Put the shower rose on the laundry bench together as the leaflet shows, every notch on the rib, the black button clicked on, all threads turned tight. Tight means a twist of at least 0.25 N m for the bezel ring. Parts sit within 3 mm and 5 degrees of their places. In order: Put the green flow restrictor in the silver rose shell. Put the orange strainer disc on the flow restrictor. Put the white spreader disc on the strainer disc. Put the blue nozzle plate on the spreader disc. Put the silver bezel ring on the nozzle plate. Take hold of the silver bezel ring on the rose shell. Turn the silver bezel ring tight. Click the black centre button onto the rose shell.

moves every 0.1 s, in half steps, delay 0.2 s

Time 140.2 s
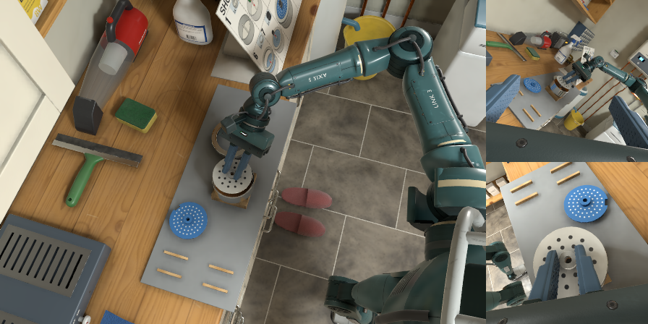C566 R482740350464573442415500553020e576690396 L477692233482507598589458520110e530750172

R500506500
R500506500
R500506500
R500506500
R500506500
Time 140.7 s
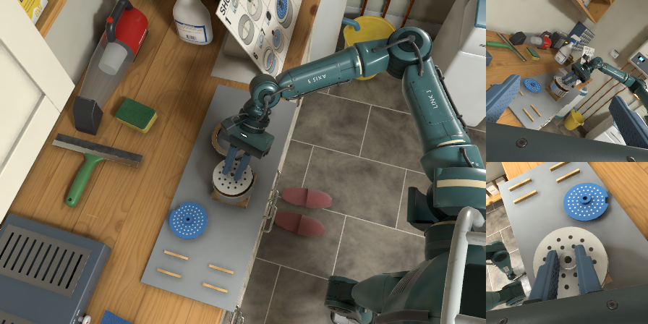C566 R482742350464573442415500553020e575690396 L477692233482507598589458520110e530750172

R500508500
R500510500
R500510500
R500510500
R500510500
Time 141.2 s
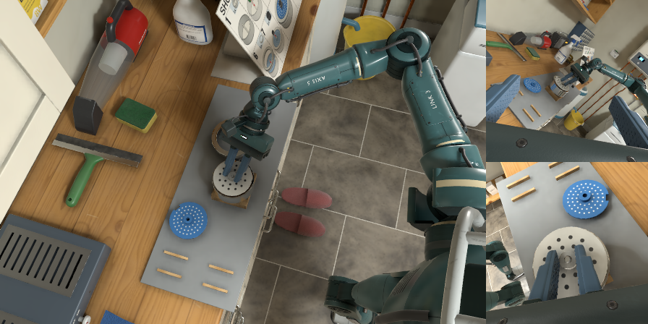C566 R482744350464573442415500553020e575691396 L477692233482507598589458520110e530750172

R500510500
R500510500
R500510500
R500510500
R500510500
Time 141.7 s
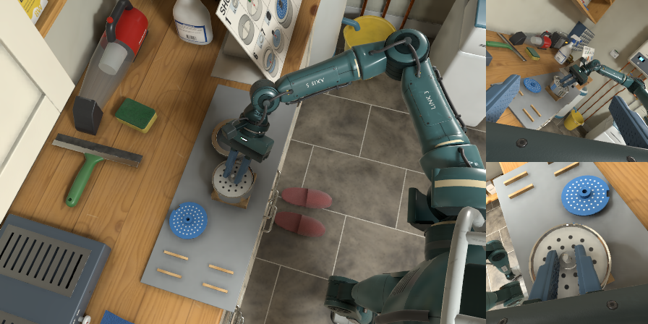C566 R482747350464573442415500553020e575692396 L477692233482507598589458520110e530750172

R500510500
R500508500
hold
R500500500500500500500
hold
hold
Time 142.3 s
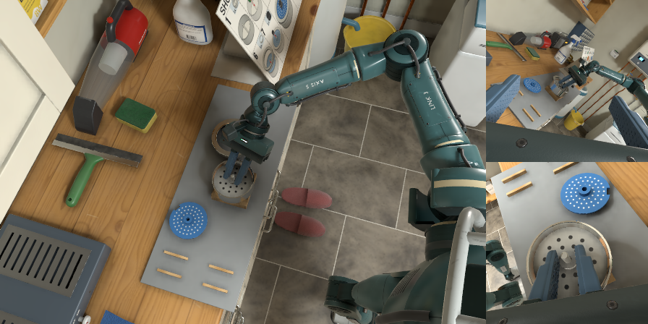C566 R482749350463573442415499553020e575692396 L477692233482507598589458520110e530750172

hold
hold
R500500500500500500511
hold
hold
hold
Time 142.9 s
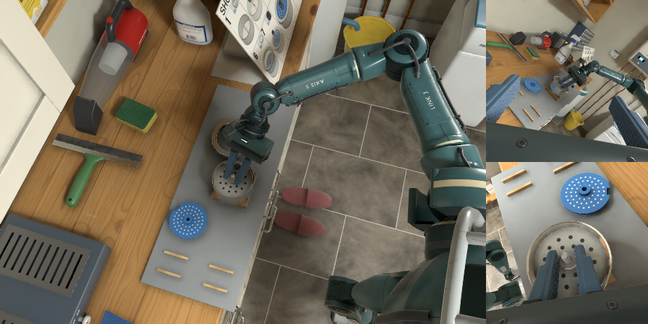C566 R482749350463573442415499553023e575692396 L477692233482507598589458520110e530750172

hold
R499490502
R500474500
R494462494501504498500
R486458488504508497538
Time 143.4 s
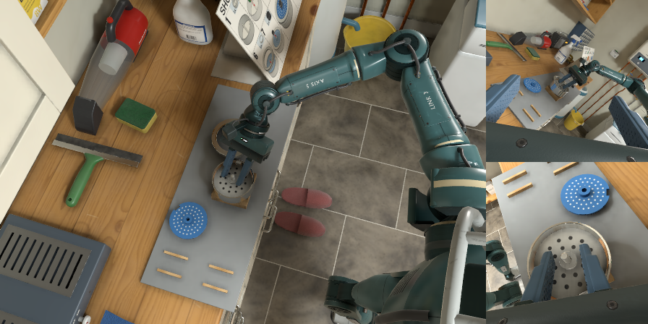C566 R482747350463573442415499553031e575692396 L477692233482507598589458520110e530750172

R471474475508518493500
R453494460513530489500
R440510448517538486500
R435518443517542482500e406454459
R443518450514538483500
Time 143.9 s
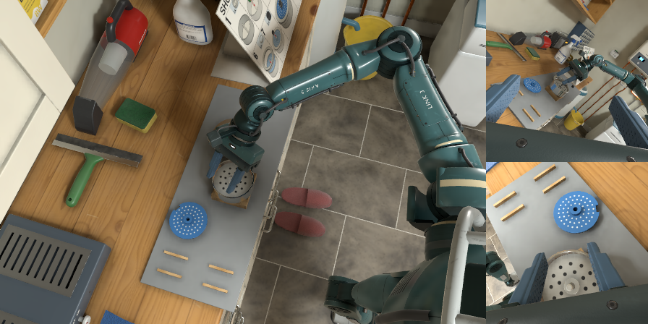C566 R474741343459579454425500567054e569688395 L477692233482507598589458520110e530750172

R453514460511532488500
R472510476507522492500
R490504490
hold
R500500500
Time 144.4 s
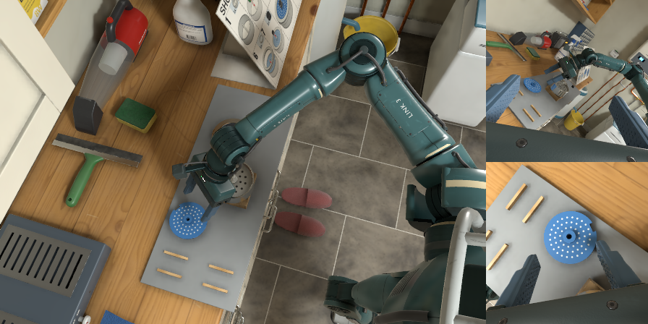C566 R462744333459587474446500584069e549679384 L477692233482507598589458520110e529750172

R500500500500500500467
R495510497
R488522493
R478536490
R471546486
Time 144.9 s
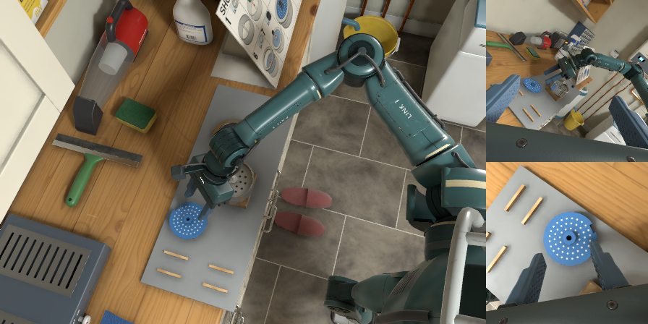C566 R461746332459587474446500584050e548679384 L477692233482507598589458520110e529750172

R474548485
R479542488
R485532494
R493522496
R497512498
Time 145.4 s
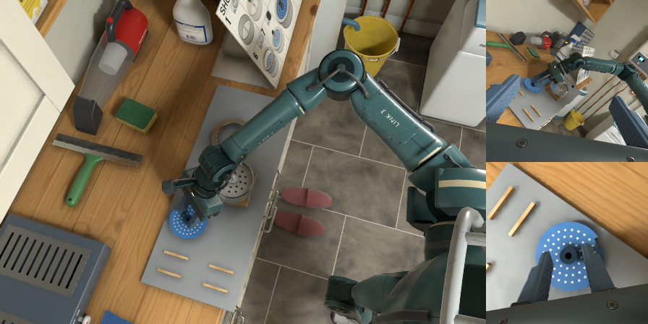C566 R455757329459588474446500584036e540684379 L477692233482507598588458520110e529750172

hold
R500500500
R500500500500500500463
hold
R500500500
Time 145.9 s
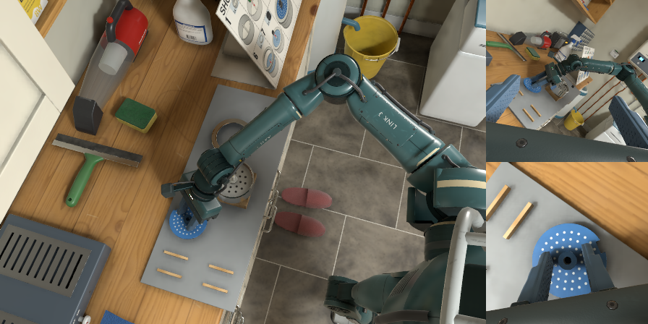C566 R454760329459587474446500584035e538686378 L477692233482507598589458520110e529750172

hold
hold
hold
R505484503500504500500
R511466504500508500500
R524444511500518500500
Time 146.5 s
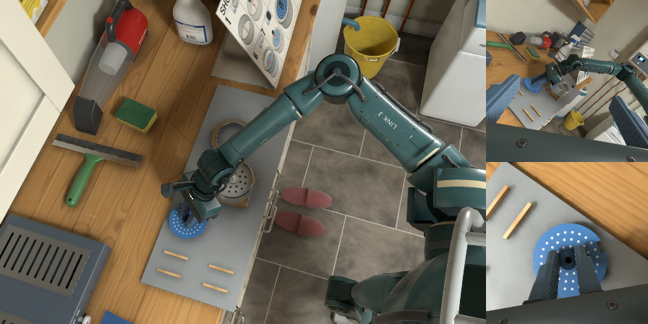C566 R454759329459587474447500585020e538686378 L477692233482507598589458520110e529750172

R539430517500530500500e538446519
R554428523500542500500
R567438528501550498500
R579458535499560497500
R585480536501566498500
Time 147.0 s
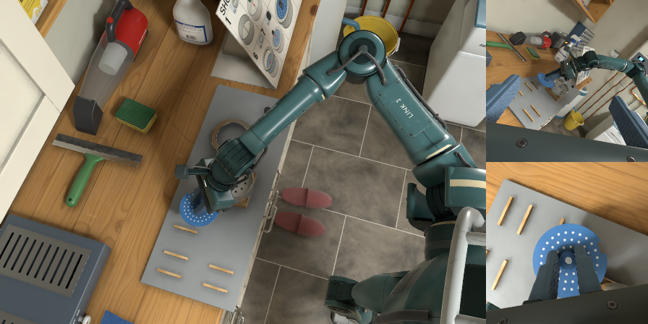C566 R465743333453587486471500596020e547675382 L477692233482507598589458520110e530750172

R592494540501570498500
R592498540501570498500e539516524
R580500533500560500500e529518518
R561502527500546500500
R535502515501526498500
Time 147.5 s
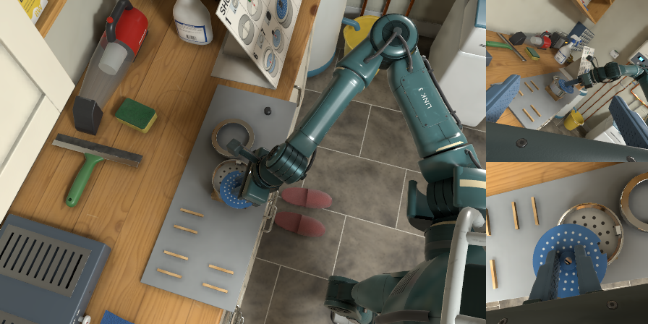C566 R488738343453587515532501595020e561672389 L477692233482507598589458520110e530750172

hold
R502502501501502498500
hold
R500500500
R497500501
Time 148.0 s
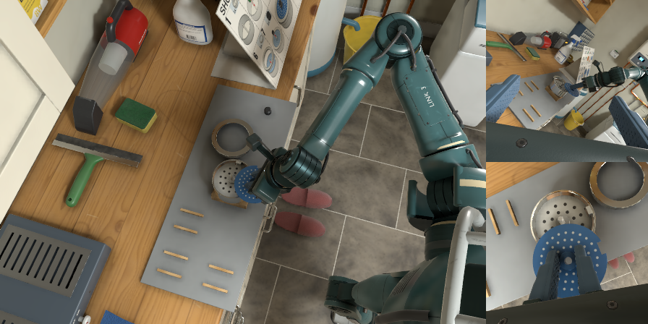C566 R494739345457587523547500588020e564673391 L477692233482507598588458520110e530750172

R487502507
R475502511500498500500
R463502516500496500500
R458502522
R461504522500498500500
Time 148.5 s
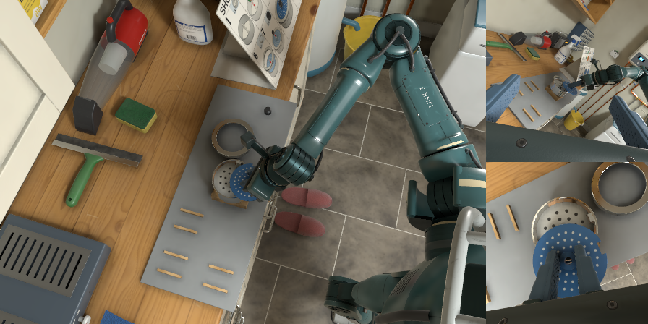C566 R491739347457588522546500589020e563674390 L477692233482507598589458520110e530750172

R466504516
R476502510
R485502506
hold
R499500502
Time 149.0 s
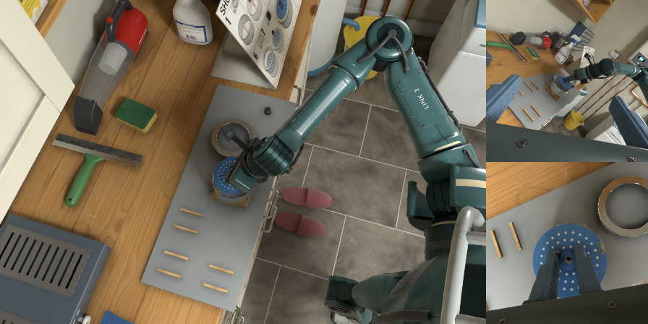C566 R482740352457588522545500589020e560674389 L477692233482507598588458520110e530749172

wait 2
R500500500500498500500
R500504500
R500506500
R500506500
R500506500
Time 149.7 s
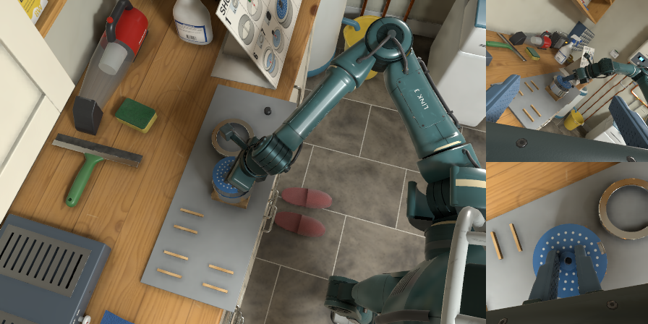C566 R481740352457588521544500590020e560675389 L477692233482507598589458520110e530749172

R500506500
R500506500
R500506500
R500506500
R500508500
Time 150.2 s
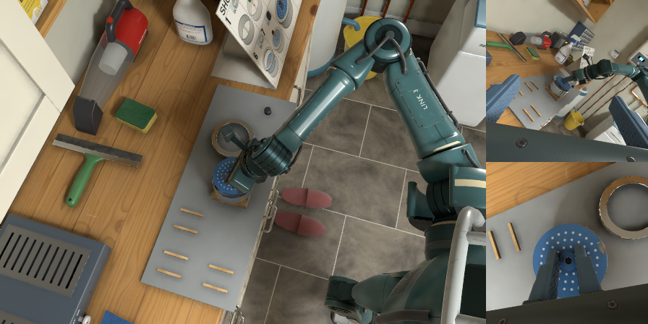C566 R481742352457588521544500590020e559675390 L477692233482507598589458520110e530750172

R500510500
R500510500
R500508500
R500508500
R500510500
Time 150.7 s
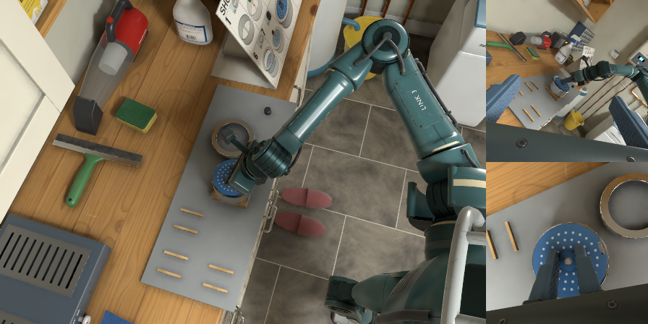C566 R481744352457588521544500590020e559676389 L477692233482507598589458520110e530750172

R500510500
R500508500
R500508500
hold
R500500500500500500500
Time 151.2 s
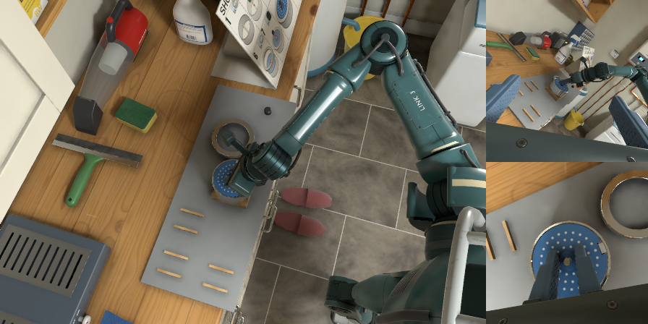C566 R481746352456587522544500590020e558677389 L477692233482507598589458520110e530749172

hold
hold
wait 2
R499500502500500500512
hold
hold
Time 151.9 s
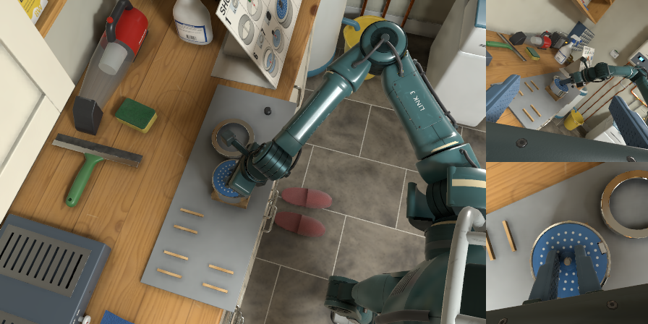C566 R481746352456587522544500590020e558677389 L477692233482507598589458520110e530750172

hold
R500498500
R500486500
R501472503499496497500
R503466515498486492500
R503468531495474488540
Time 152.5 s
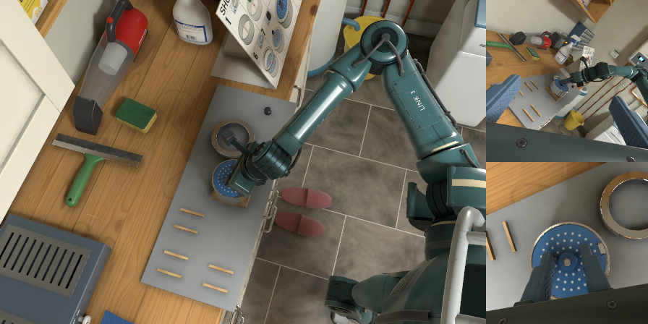C566 R481745352456587522544500590032e559677390 L477692233482507598589458520110e530749172

R507482550493460480540
R509494562494448474540
R510500569496442470540
R512506573499440470540
R512520569501444473540
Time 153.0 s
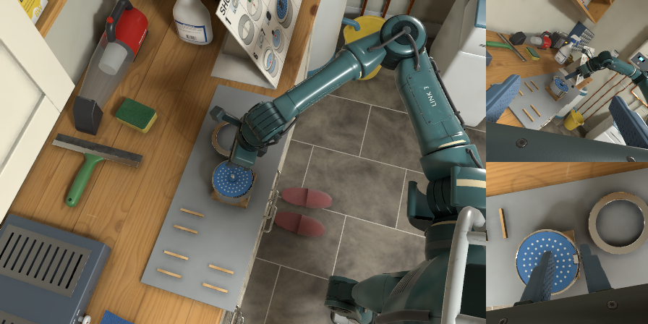C566 R483739363466594506516499599036e568678393 L477692233482507598589458520110e530750172

R511536566505446475540e476504494
R510554560506452476540e471504491
R508564555506460481537
R507562545508466486500
R505546532506476490500
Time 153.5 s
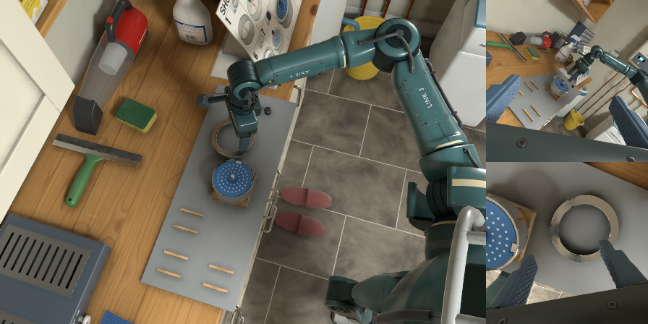C566 R486746381491600496466500594081e565680393 L477692233482507598588458520110e530750172

R504526518504486493500
hold
hold
hold
R501510503
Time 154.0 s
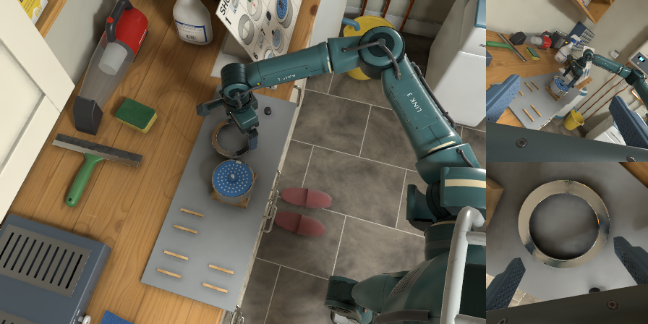C566 R487757389501600500448501586109e560683391 L477692233482507598589458520110e530750172

R502522505
R500528504502500501500
R495526502
R491518495
R491512495
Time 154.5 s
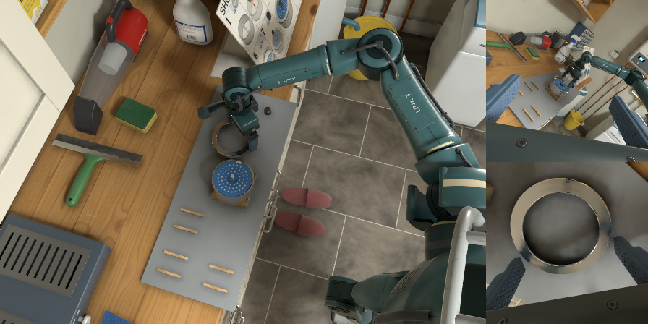C566 R487761389500600500449500586109e560684391 L477692233482507598589458520110e530750172

R495504497
hold
R498500499499500502493
hold
hold
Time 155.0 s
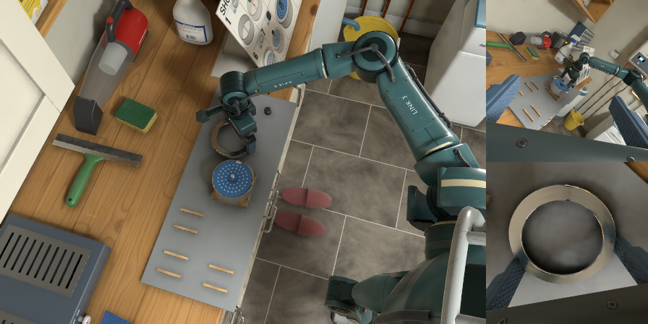C566 R486763389500600500448500586110e558685390 L477692233482507598589458520110e530750172

hold
hold
R500500500500500500495
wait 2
R500486500
R501468498500498500500
R498444495500494500500
R499426490500488500500
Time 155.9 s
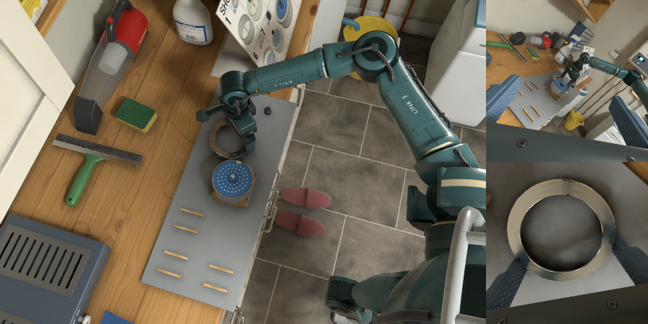C566 R486762388500600500448500586105e558685391 L477692233482507598588458520110e530750172

R498422483500480500500e508466498
R497428476500470500500
R495448463501458498500
R496470454501448498500
R494488449500442500500
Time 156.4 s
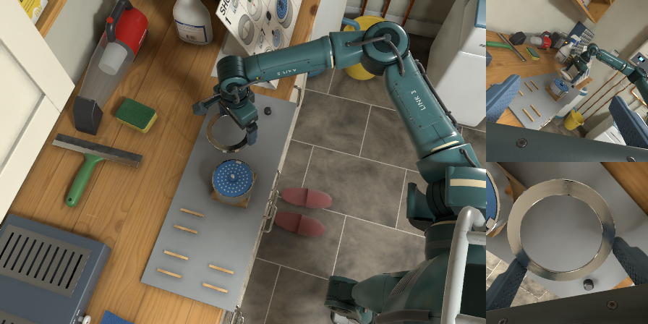C566 R485744385499600500436499577105e560678390 L477692233482507598589458520110e530749173

R493496443497436501500
R493500443498434499500
R493500443500436500500
R493500443499436502500
R494502444497436501500e482490488
